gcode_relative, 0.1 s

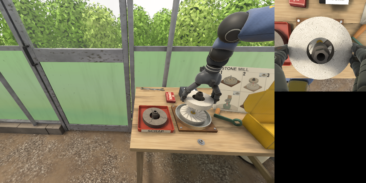R 686 -272 962, 16 0 -99, 4 -100 1, 142, tips 0 -84 177, 15 81 179, -15 80 179. Base. Head 7 32. Camera 145 4 1332, 84 10 -54, 12 -99 -1

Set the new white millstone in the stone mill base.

G91 G1 X0.3 Y0.3 Z-2.5 A0.0 B0.0 C0.0 S127.0
